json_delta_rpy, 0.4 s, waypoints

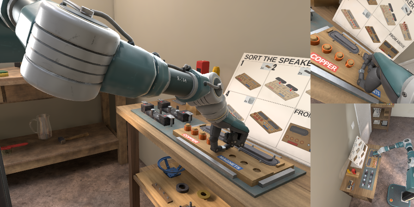R 510 -381 21, 2 3 -100, 100 1 2, 4, tips 18 33 106, 19 59 109, 6 45 63, -10 43 56, -22 42 51. Base. Camera 58 -802 334, 46 84 -28, 88 -48 0

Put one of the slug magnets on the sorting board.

{"arm": {"position": {"x": -0.3, "y": 0.0, "z": 0.3}, "rotation": {"roll": 0.1, "pitch": 0.0, "yaw": 0.0}, "grip": 0.06, "thumb": {"thumb_x": 0.1, "thumb_y": -1.6, "thumb_z": 0.1}, "index": {"index_x": 0.1, "index_y": 1.4, "index_z": 0.2}, "middle": {"middle_x": 0.0, "middle_y": -0.3, "middle_z": -0.8}, "ring": {"ring_x": -0.2, "ring_y": 0.2, "ring_z": -0.3}, "little": {"little_x": 0.6, "little_y": -0.9, "little_z": -0.3}}, "base": {"forward": 0.0, "left": -0.1, "turn_left": 0.0}}
